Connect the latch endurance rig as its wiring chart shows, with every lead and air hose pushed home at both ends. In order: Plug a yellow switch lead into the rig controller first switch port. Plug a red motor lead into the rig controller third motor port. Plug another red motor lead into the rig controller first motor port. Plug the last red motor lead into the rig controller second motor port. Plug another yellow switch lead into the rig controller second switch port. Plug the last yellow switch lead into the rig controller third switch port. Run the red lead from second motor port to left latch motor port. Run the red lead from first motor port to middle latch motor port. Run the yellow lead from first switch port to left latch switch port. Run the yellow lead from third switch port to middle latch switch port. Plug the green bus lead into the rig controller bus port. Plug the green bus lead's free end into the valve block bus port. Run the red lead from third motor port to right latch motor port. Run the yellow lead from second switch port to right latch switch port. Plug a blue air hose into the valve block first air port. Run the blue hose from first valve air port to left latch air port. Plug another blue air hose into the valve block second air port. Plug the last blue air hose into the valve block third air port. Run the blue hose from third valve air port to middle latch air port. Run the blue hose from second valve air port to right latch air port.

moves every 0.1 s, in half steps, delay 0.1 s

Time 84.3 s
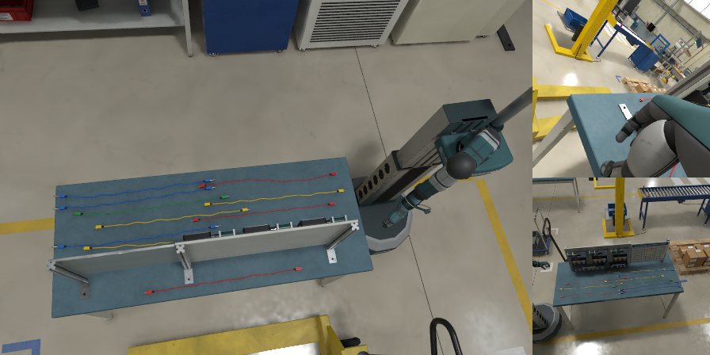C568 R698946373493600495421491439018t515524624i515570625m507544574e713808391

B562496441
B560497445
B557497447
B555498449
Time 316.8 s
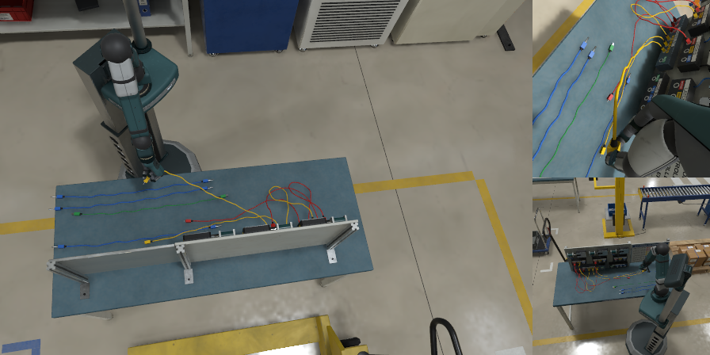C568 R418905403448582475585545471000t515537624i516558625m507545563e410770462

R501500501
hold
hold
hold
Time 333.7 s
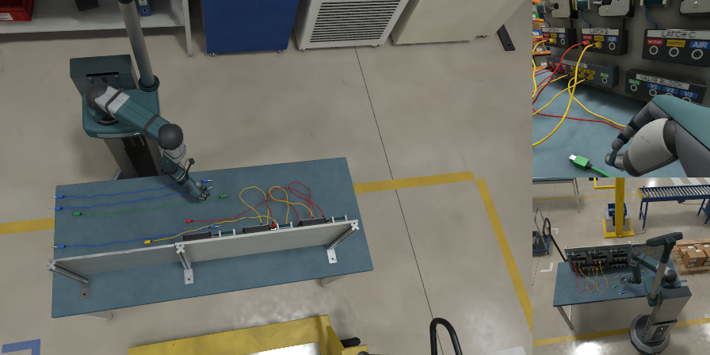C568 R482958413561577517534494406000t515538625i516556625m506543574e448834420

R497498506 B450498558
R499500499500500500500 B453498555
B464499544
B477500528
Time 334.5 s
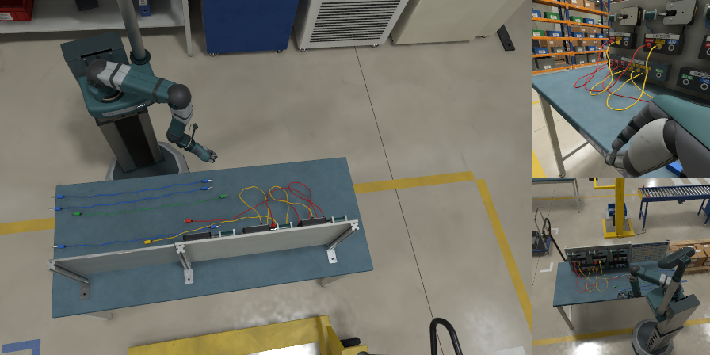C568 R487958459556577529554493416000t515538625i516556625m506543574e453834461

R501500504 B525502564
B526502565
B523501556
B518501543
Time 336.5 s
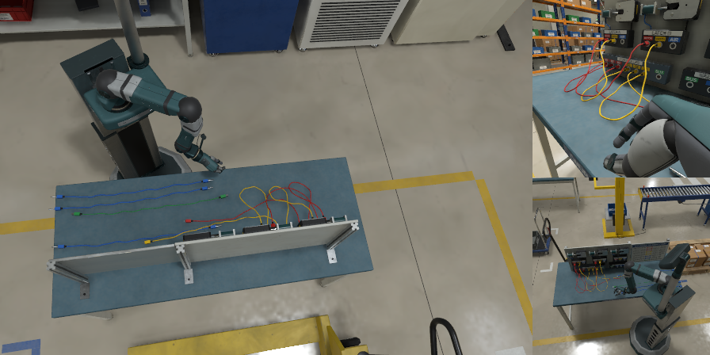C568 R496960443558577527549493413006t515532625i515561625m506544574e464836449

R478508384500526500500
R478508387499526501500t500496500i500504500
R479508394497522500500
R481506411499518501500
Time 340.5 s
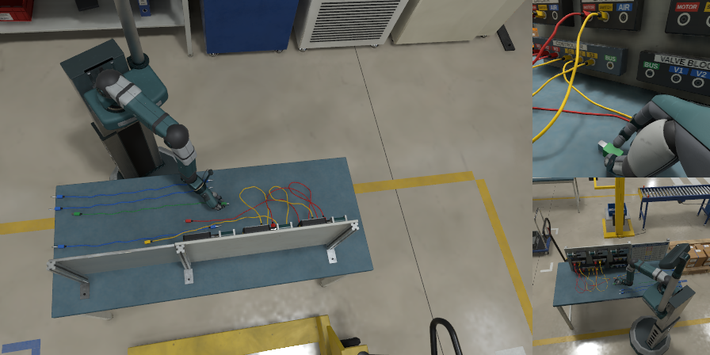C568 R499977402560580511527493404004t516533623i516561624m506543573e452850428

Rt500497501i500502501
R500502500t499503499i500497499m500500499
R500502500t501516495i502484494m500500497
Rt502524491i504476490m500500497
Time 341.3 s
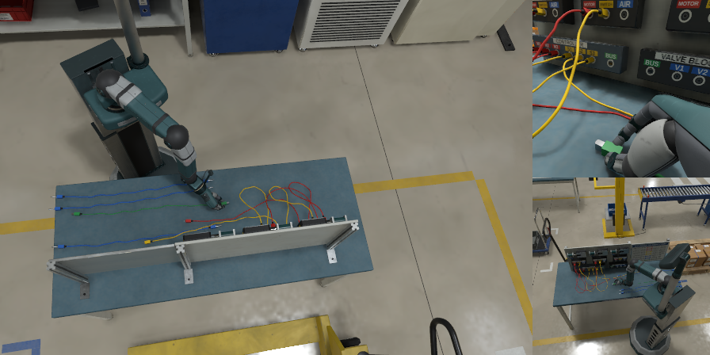C568 R499978402559580511527493404001t516535623i516559624m506544569e452852428

R500480500t501514496i502485495m500500497
R500462500m500500497
R500448500t502515495i502485495m500500497
R500448500t502517494i503483493m500501498
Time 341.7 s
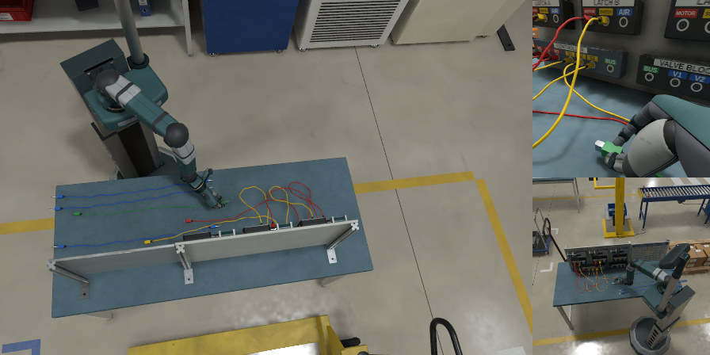C568 R499972402559580511527493404001t515535623i516559625m507544565e452848427

R501466499
Rt503519493i503481492m500501499
R501500501t503520493
Ri503480492
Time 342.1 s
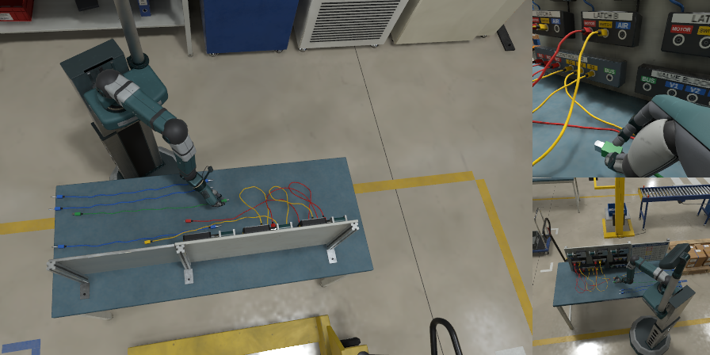C568 R499966402559580511527493404001t515535623i516558625m507545563e452841428

Rt503521492
Ri503479491
hold
Rt504522491i504478490
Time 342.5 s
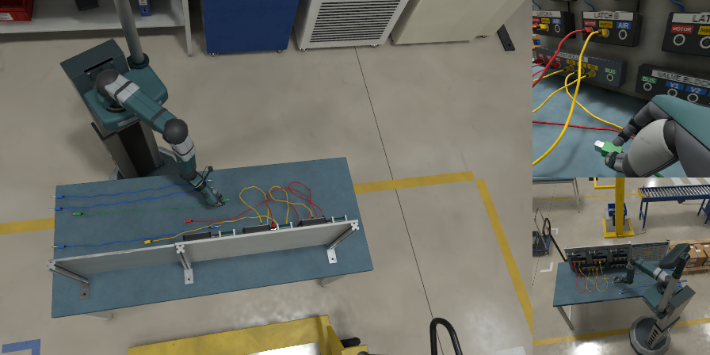C568 R499966402559580511527493404001t515536624i516559625m507545563e452841428

hold
R503484497506506495500t504528488i505473487
R507456493519518485500t505529486i506471485
R515432486528526477500t505531485i506470484
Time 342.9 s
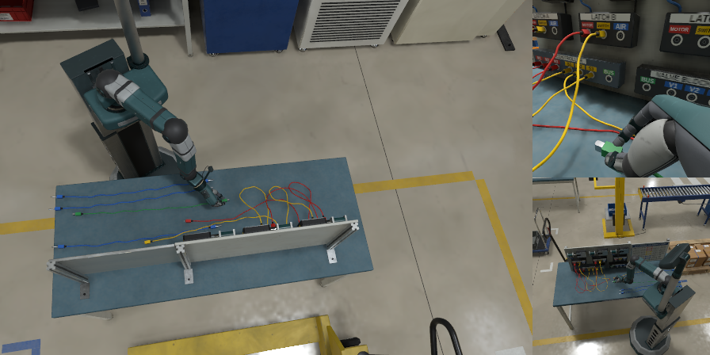C568 R500964402562578512524496403001t515536624i516558625m507545563e452840428

R521426481532530476500t505531485i506469484
R529426476534532475500t505532485i506468483
R535428473534532472500t505532484
R538430473534532472500
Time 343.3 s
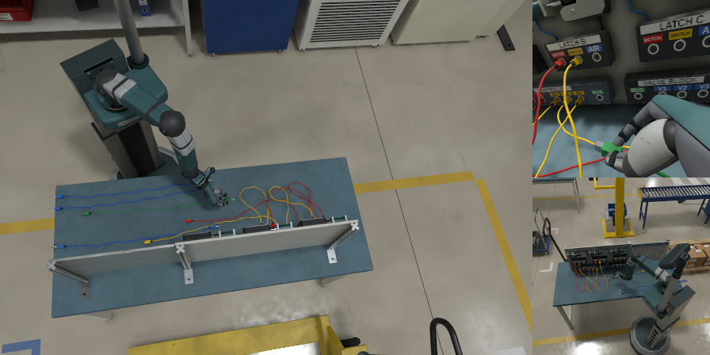C568 R505948398578561512502517401000t515536624i516558625m507545563e450828429

R541430471534530472500
R542430469534530472500
R544432468535530473500
R545434469535530473500
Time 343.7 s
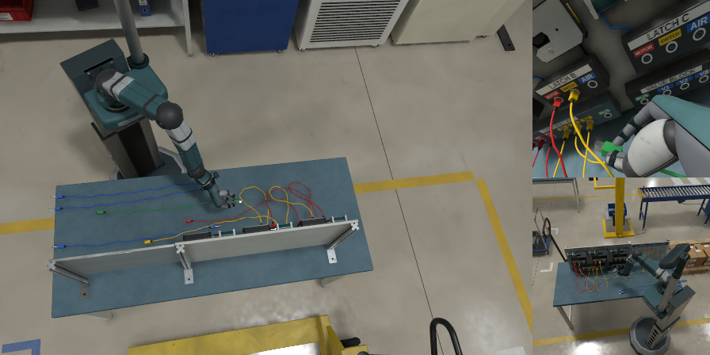C568 R515932391591541506487542410000t515536623i516559625m507545563e449818431

R547436468537530472500
R544466471537530472500
R538516476537530472500
R531562480535530473500
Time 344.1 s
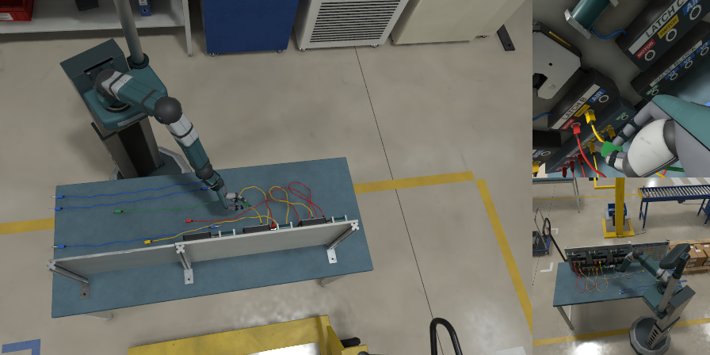C568 R524922385597521493480567429000t515536623i516559625m507545563e448813433

R526582484535530473500
R522590485537530472500
R519592488537530472500
R520592490538528473500
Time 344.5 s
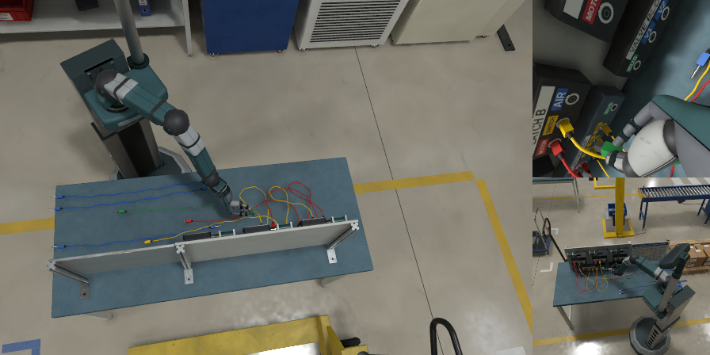C568 R530939380597505476484587454000t515536623i516559625m507545563e453830432

R520592490536528475500
R521588481535528476500
R518580467531526480500
R516562455520520487500
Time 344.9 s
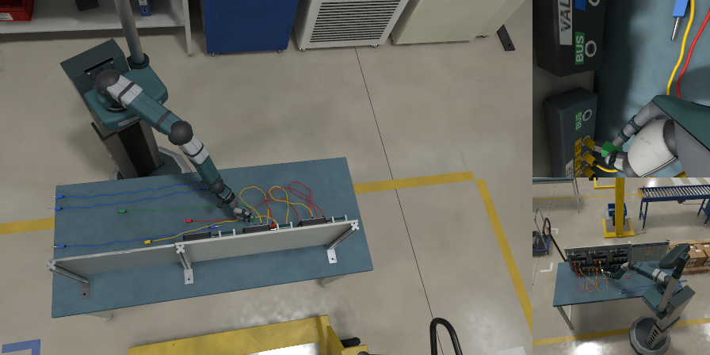C568 R535957376590496457495598480000t515536623i516559625m507545563e455852432

R511540449510514493500
R506520459
R501506480
R499500493
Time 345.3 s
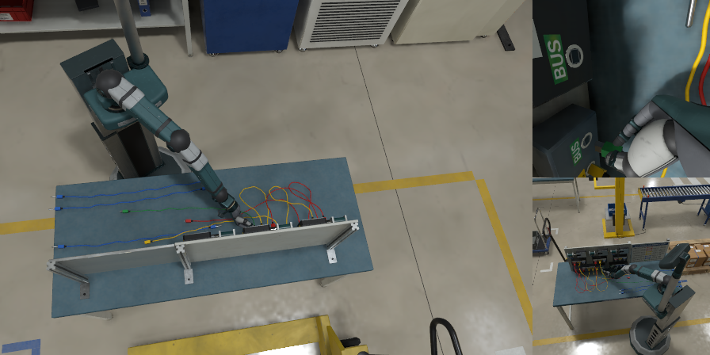C568 R537964367586495449498599487000t515536623i516559625m507545563e452868432

R497500497
hold
Rt506532484
hold
R500498489501502501500
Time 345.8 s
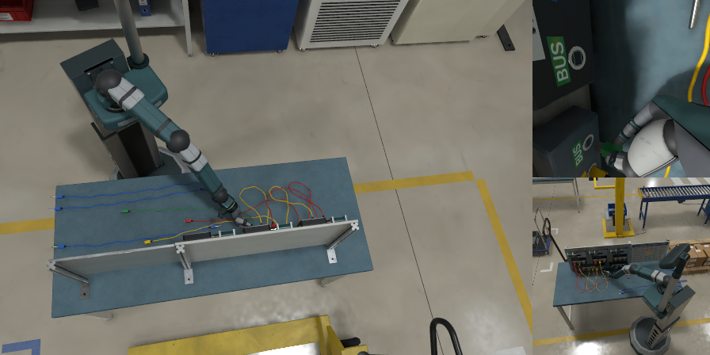C568 R537965367586495449498599487000t515536623i516559625m507545563e452868432

R502498479
R502498476501504501500
R502500482
R502500490
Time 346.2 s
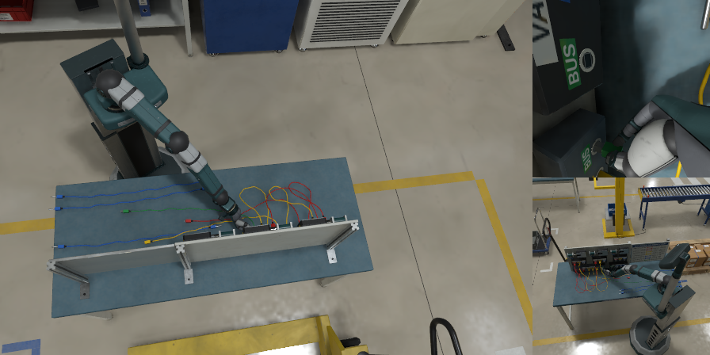C568 R537964363585497448497599488000t515537623i516559625m507545563e451870431

hold
hold
Rt508531485
hold
R502498493503500503500
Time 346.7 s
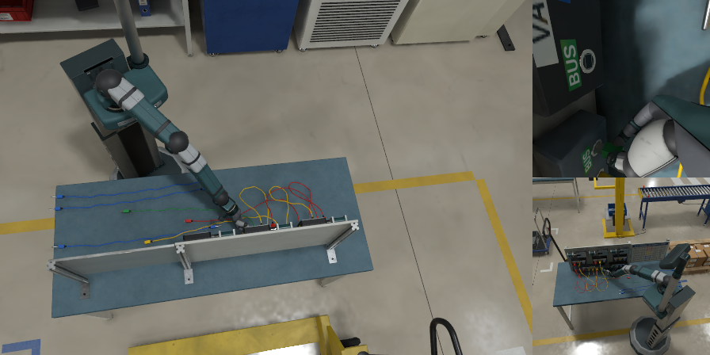C568 R537965363585497447497599488000t514537623i516559625m507545563e450870431

R503496492505502506500
R502496490507502507500
R503496489505500509500
R503496489504500507500
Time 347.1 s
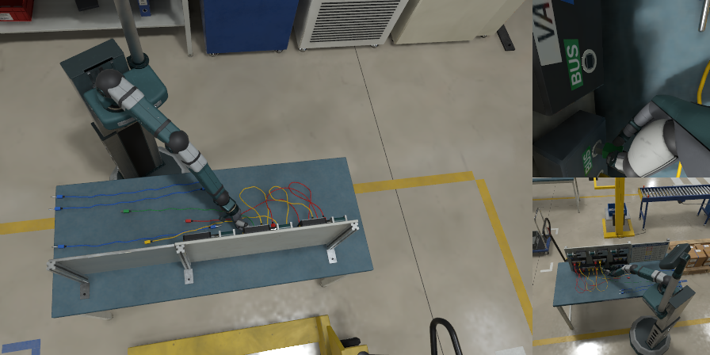C568 R537965363585501447493599491000t514537623i516559625m507545563e451869431

hold
Rt510531485
hold
hold
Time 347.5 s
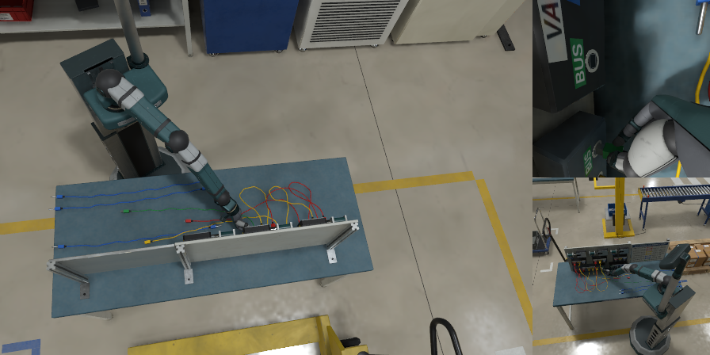C568 R537964363585505447490599493000t514537623i516559625m507545563e451868430

R503500489499502496500
R503502489496502493500
R502504487493500493500
R502504487493500493500
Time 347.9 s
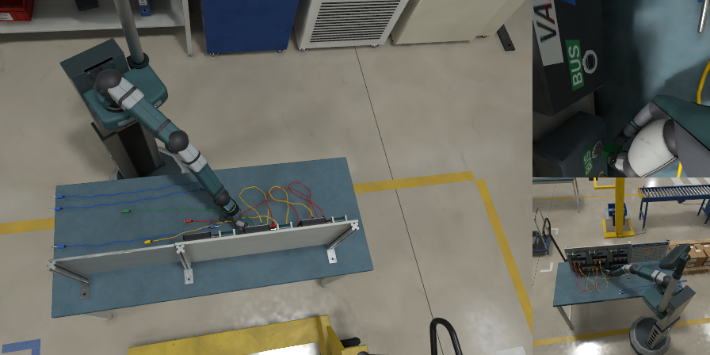C568 R537965363585501447493599491000t514537623i516559625m507545563e451869431

hold
hold
hold
Rt511531484
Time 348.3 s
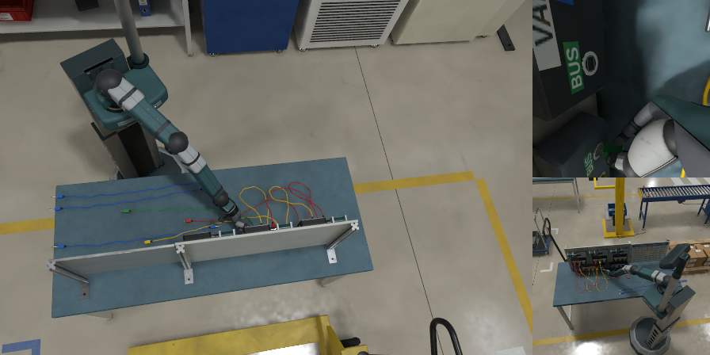C568 R537965362585498447496599489000t514537623i516559625m507545563e450871431

hold
hold
R503494489508502509500
R503490486513502518500
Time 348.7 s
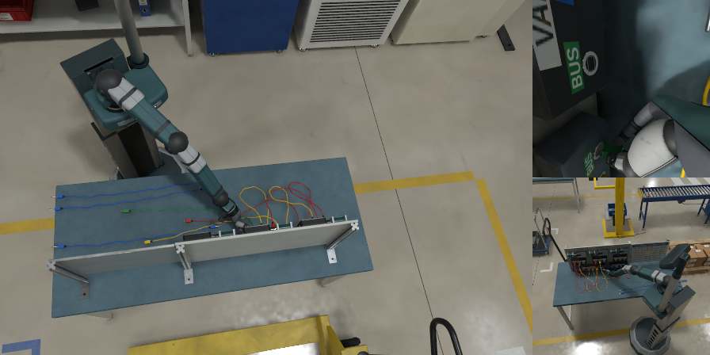C568 R537965362585498447495599489000t515537623i516559625m507545563e450871431

R504486483516502520500
R505486482516502520500
R505488479513502518500
R508490476509502513500
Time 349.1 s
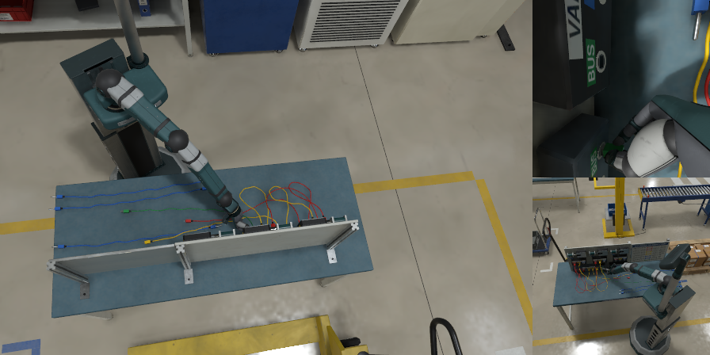C568 R537963361583516447481598500000t517537623i516559625m507545563e451866430

R507494478507502507500t503531485
R505498482
hold
hold
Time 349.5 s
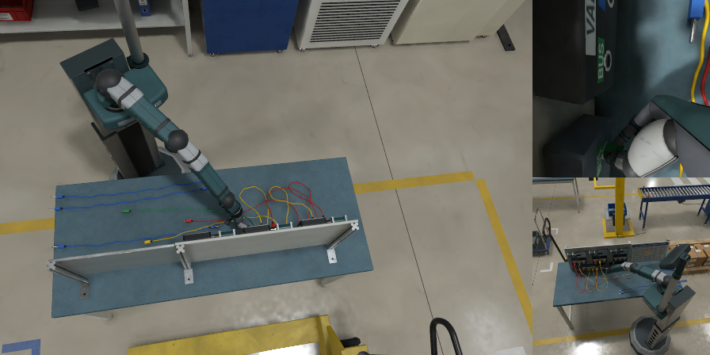C568 R538963360582523448476597504000t515538623i516560625m507545563e451865429

R502500493
R499500499t503523490i505474488
R499500499500500500500t501508497i502491497
Rt500499500i500501500
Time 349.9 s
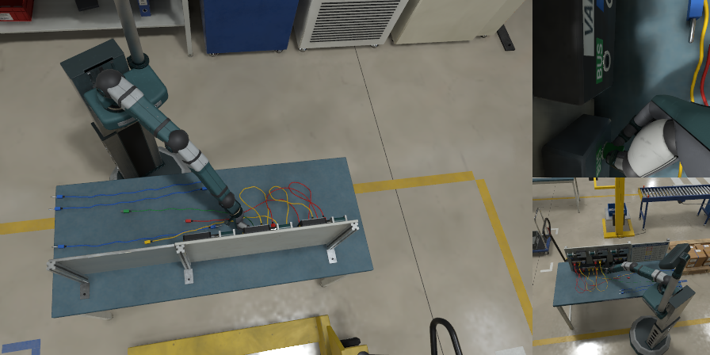C568 R538963360582522448477597504000t515537623i516560625m507545563e451864429

Rt500497500i500503500
R500500497t500496500i500504500
R501500501t500493501i499505500m500499505
Ri499503500m500499504
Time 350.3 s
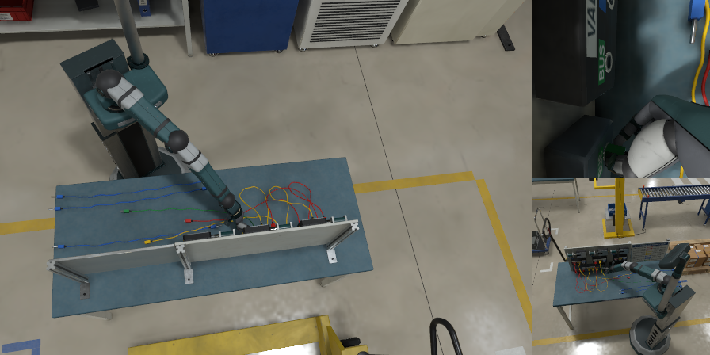C568 R537963360582522448476597505006t515533623i516564626m507545563e451864429

Rm500499507
R500500500
Ri500499500m500501504
Rm499501503
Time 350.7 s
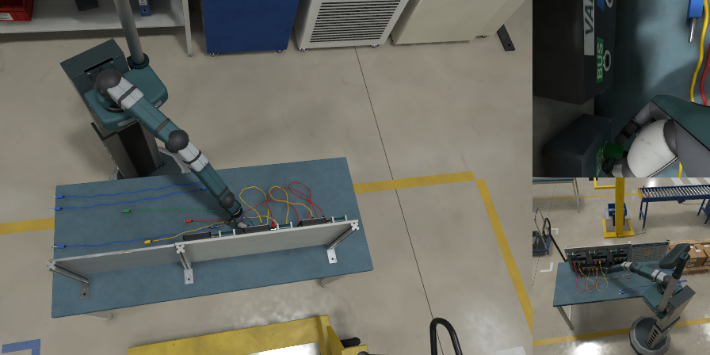C568 R538963360582522448476597505011t515529624i515566626m507543570e451864429

R499500499
R497500497m500500502
R494500500m500500502
R477494516
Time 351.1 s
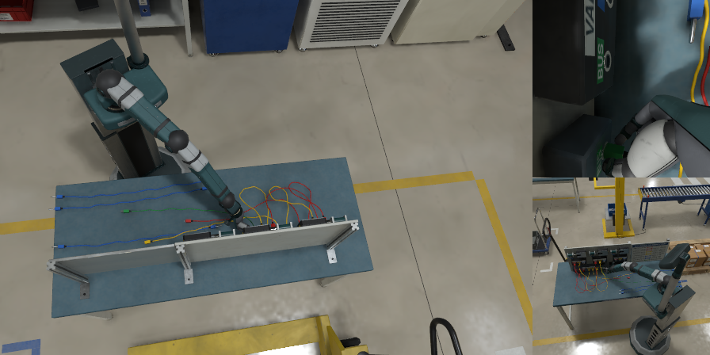C568 R537963360582522448476597504012t515528624i515566626m506544573e451864429

R458482534m500500501
R446460539
R443438533
R448416523
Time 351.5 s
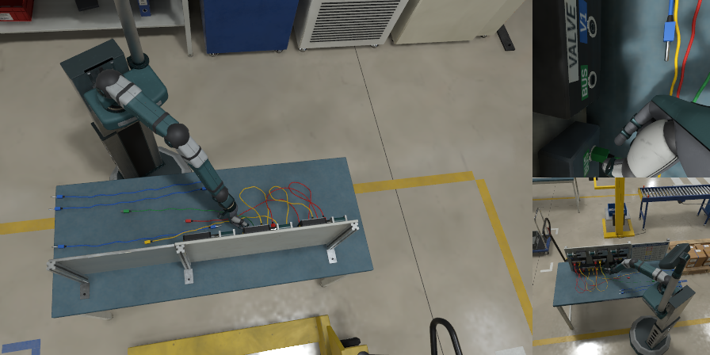C568 R529957367582522448477597504011t515528624i515566626m506544574e452850428

R453404516499500501500
R456400514
R453402514499502501500
R439412513499504501500
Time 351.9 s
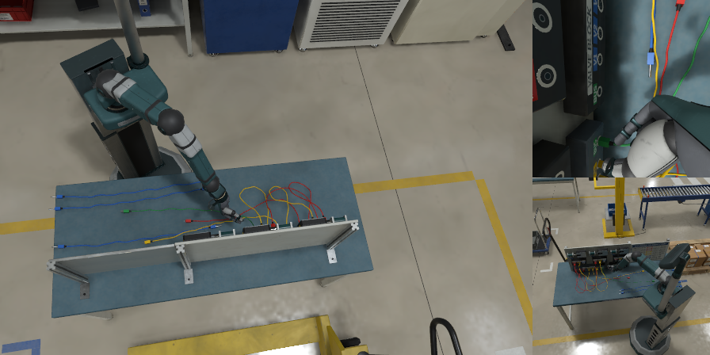C568 R518937371582522447476597503011t515528624i515566626m506544574e449825429

R423430511499506501500
R406466507499508501500
R398502504499510501500
R397530503499510501500
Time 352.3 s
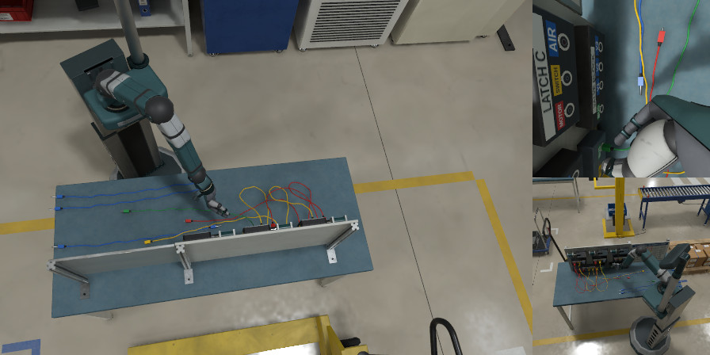C568 R501926373579522443475597504011t515528624i515566626m506544574e442807430

R400542500499512501500
R398548499499512501500
R398548499499514501500
R400548500499514501500
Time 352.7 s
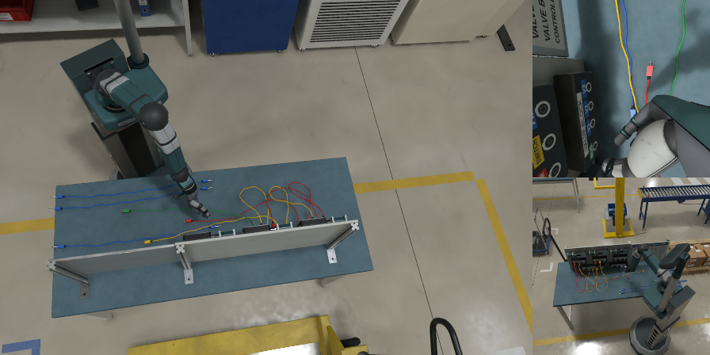C568 R479935374574523437475597505011t515528624i515566626m506544574e437809424

R402548500499514501500
R412544499499514501500
R426536500500512500500
R453520499501508501500
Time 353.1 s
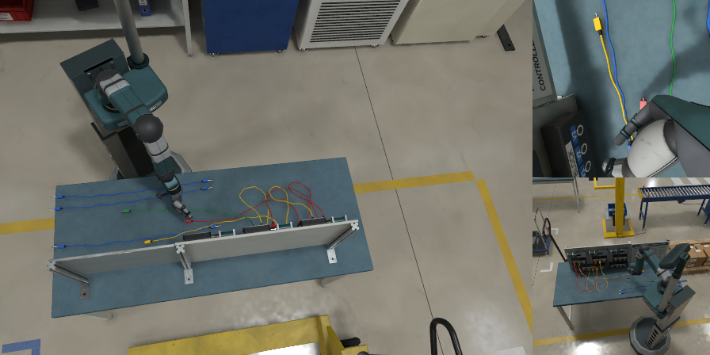C568 R460945374567523430475597507011t515528624i515566626m506544574e433816416

hold
hold
hold
hold
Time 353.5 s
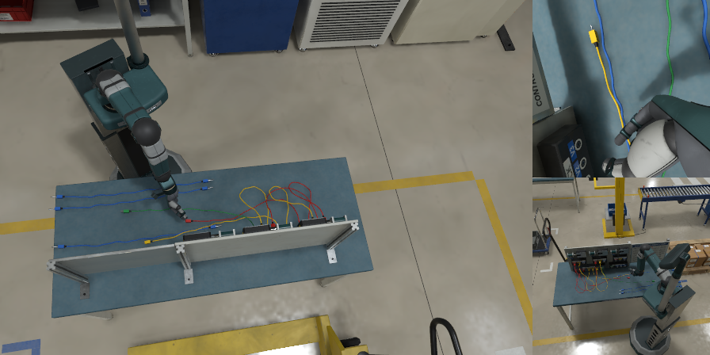C568 R456946374565523428474596508011t515528624i515566626m506544574e431818414

hold
R500500497
hold
hold
hold
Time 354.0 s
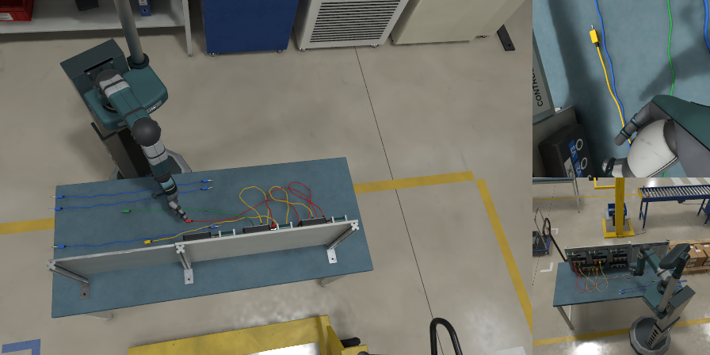C568 R456946373565523428474596508011t515528624i515566626m506544574e430818414

B500500502
B500500506
B499500513
B498500521
B497500529
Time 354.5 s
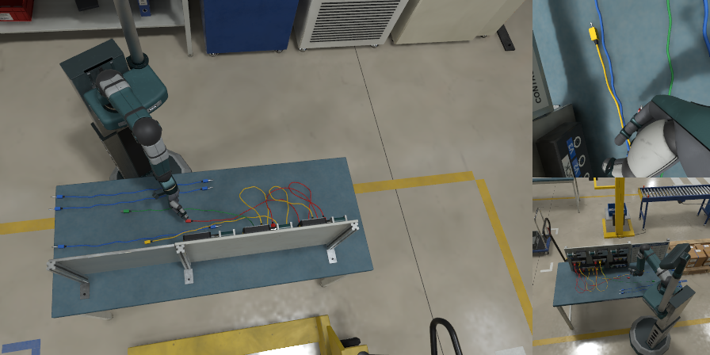C568 R458946375567523429474596507011t515528624i515566626m506544574e432818415

B497500536
R501500501 B496500542
B496500547
B495500554
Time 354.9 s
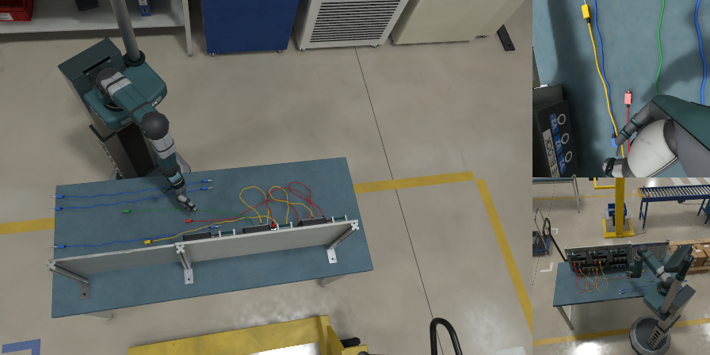C568 R468946384573523436474596505011t515528624i515566626m506544574e438818421

B494500559
B493500565
B493500570
B493500575
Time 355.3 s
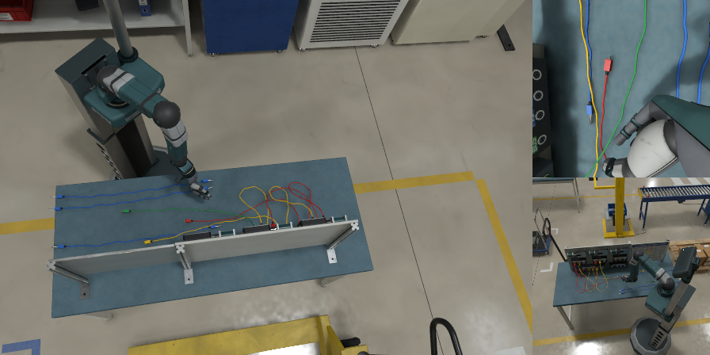C568 R483946403583523449473596500011t515528624i515566626m506544574e447818434

R501500501 B493500579
B492499582
B492499584
B491499587
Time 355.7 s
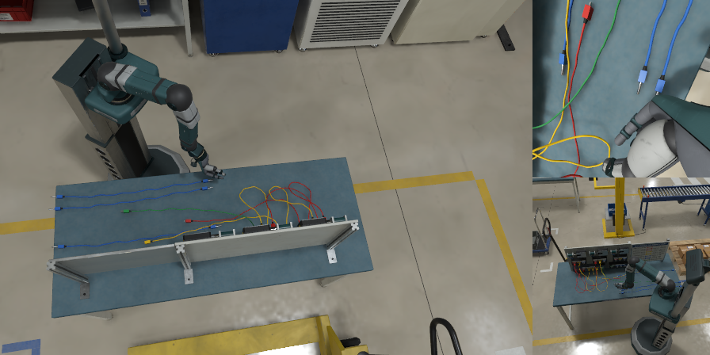C568 R499946431592523468474596495011t515528624i515566626m506544574e456818454

B491499588
B491500590
B491500590
B491500590
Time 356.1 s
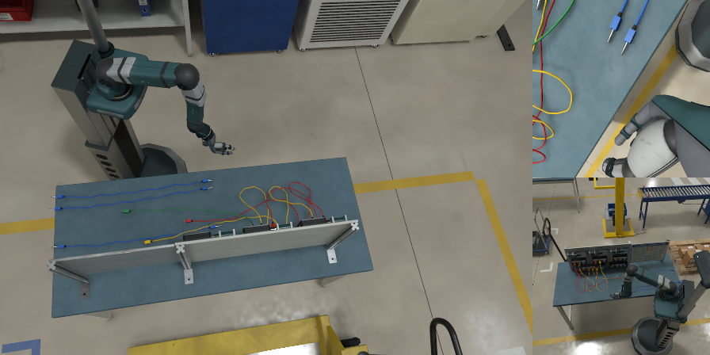C568 R507946465597523492476596488011t515528624i515566626m506544574e461818477

B491500590
B492500589
B492500586
B492500583
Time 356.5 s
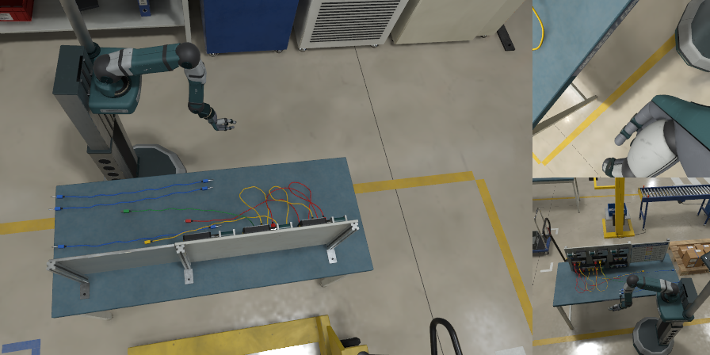C568 R507946502596523517480596483011t515528624i515566626m506544574e460818502

B492500580
B492500577
B492500573
B493500567
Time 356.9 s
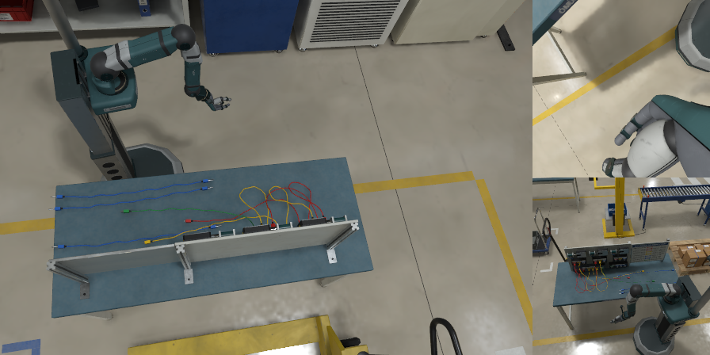C568 R499946534589523538484596478011t515528624i515566626m506544574e453818523

B494500562
B494500556
B495500550
B496500544
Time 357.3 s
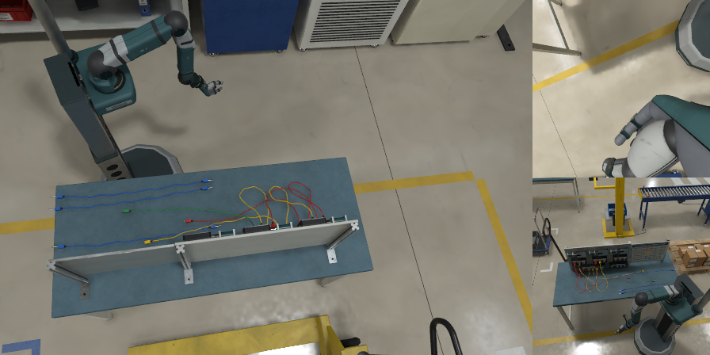C568 R488946557581523554488596476011t515528624i515566626m506544574e444818538

R501500499 B496500537
R501500499 B496500529
B497501522
B498501516
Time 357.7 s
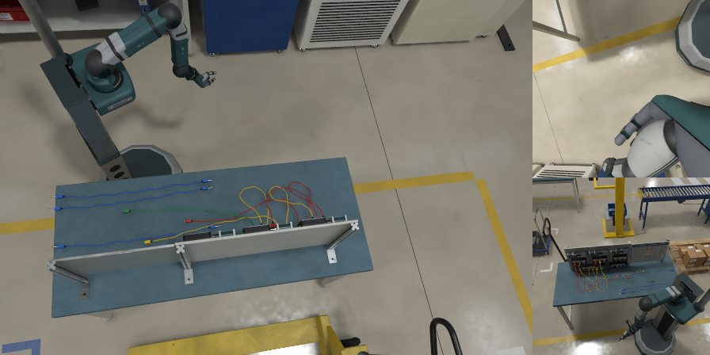C568 R479946570575523562491596475011t515528624i515566626m506544574e438818546

R501500499 B499501508
B501501501
B506501493
B512500485
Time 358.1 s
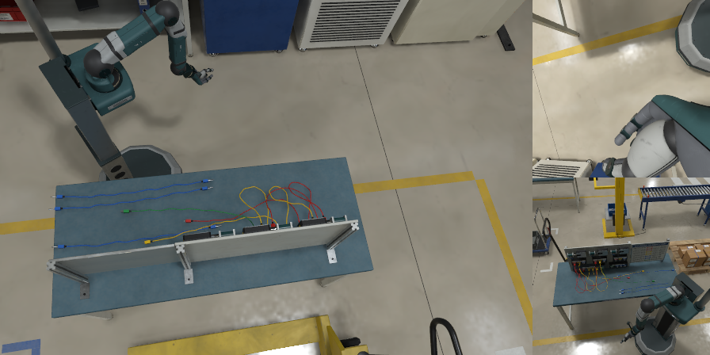C568 R476946574573523565492596474011t515528624i515566626m506544574e436818549

B519500475
R503502500500500500500 B526500467
B533499460
B539498451
